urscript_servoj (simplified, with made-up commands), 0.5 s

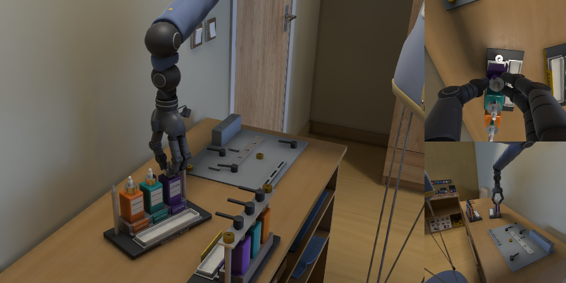R joints 89 33 -111 98 -69 -4 22, 761 -174 162, 0 0 -100, -67 74 0, 21, tips 0 -22 177, 15 21 178, -15 22 179. Torso joints 875. Base. Camera 705 1090 841, -5 -90 -43, -100 5 1
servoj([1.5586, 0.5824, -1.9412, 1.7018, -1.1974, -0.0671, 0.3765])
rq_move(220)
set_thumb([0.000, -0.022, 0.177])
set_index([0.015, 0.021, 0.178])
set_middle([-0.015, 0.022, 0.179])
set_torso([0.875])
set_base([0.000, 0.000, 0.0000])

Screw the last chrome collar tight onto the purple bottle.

servoj([1.4804, 0.6006, -1.8293, 1.6911, -1.2724, -0.1172, 1.2799])
rq_move(244)
set_thumb([0.000, -0.012, 0.173])
set_index([0.015, 0.014, 0.176])
set_middle([-0.015, 0.013, 0.176])
set_torso([0.880])
set_base([0.000, 0.000, -0.0001])
